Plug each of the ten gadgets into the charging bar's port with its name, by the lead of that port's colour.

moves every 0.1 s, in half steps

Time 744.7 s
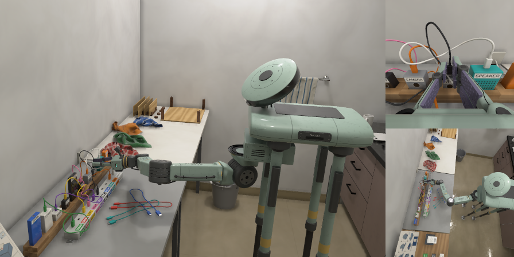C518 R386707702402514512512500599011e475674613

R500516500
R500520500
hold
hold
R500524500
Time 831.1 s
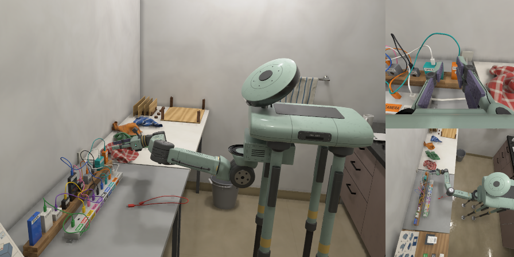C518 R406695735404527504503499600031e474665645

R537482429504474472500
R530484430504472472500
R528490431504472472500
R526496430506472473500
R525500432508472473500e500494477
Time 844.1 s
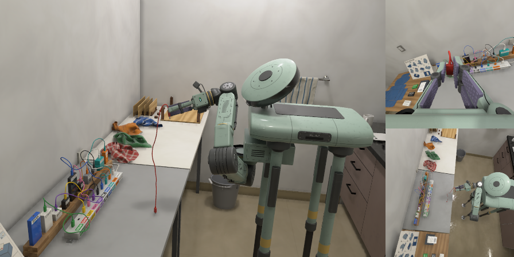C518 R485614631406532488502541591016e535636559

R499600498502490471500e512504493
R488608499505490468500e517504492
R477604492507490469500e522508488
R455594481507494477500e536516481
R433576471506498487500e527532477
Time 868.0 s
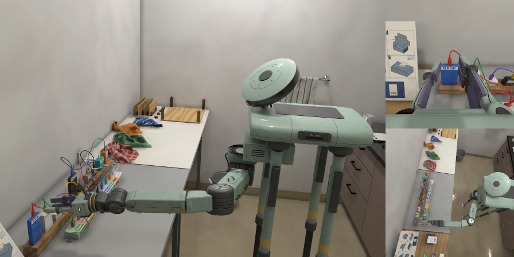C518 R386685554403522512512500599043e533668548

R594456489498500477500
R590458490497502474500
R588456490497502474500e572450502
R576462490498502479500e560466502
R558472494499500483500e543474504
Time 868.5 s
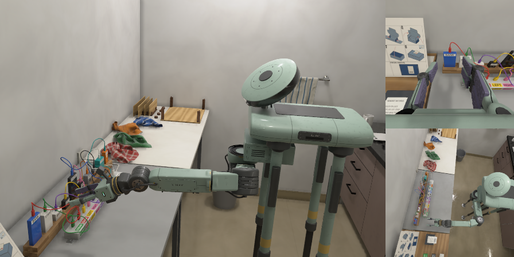C518 R409674551410542511512500599055e553650548

R532484499e524484503
R510494501e506494502
hold
hold
hold
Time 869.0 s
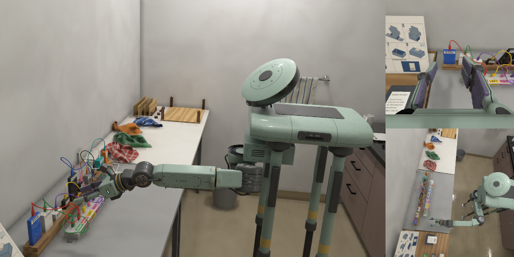C518 R411672551411544511512500599055e556648549

hold
hold
hold
hold
hold
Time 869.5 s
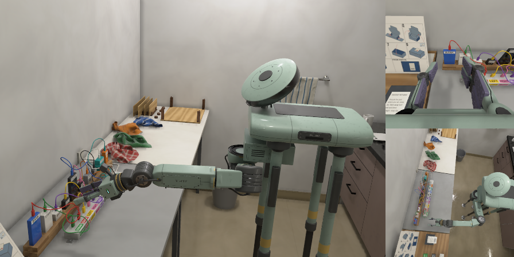C518 R411672551411544511512500599055e556648549

done
